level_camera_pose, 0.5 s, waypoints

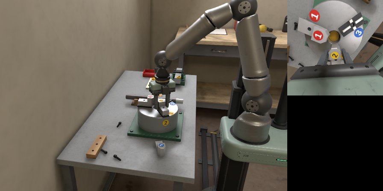R 83 545 1014, 0 100 0, 95 0 32, 44. Base. Camera 677, 0 44 90, 100 0 0
R521636504500600500595500532044 B500500500

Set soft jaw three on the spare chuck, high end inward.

R521629502500600500595500531044
